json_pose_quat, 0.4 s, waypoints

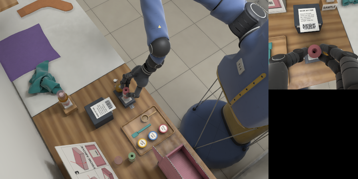R 670 -148 126, 54 6 -84, 13 -99 2, 27, tips 0 -24 176, 15 26 178, -15 25 178. Base. Camera 753 412 1301, -9 -43 -90, -97 22 -1
{"arm": {"position": [0.670, -0.148, 0.126], "rotation": [0.010, -0.956, -0.067, -0.284], "gripper": 0.027, "thumb": [0.000, -0.024, 0.176], "index": [0.015, 0.026, 0.178], "middle": [-0.015, 0.025, 0.178]}, "base": [0.000, 0.000, 0.000]}

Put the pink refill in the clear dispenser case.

{"arm": {"position": [0.669, -0.147, 0.122], "rotation": [0.011, -0.956, -0.068, -0.285], "gripper": 0.032, "thumb": [0.000, -0.027, 0.177], "index": [0.015, 0.029, 0.178], "middle": [-0.015, 0.028, 0.178]}}
